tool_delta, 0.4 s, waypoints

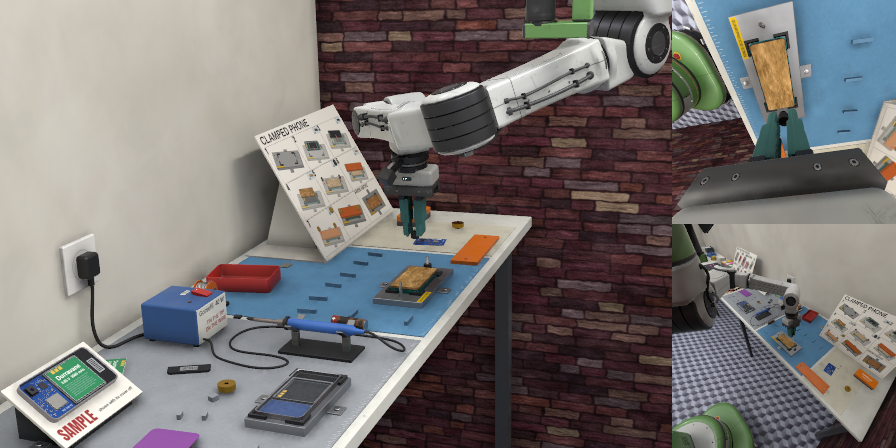R 127 514 1786, 4 99 10, -92 0 39, 14. Base. Camera 1448, -1 27 96, 100 4 0

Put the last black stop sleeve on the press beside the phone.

R597492507500500500486
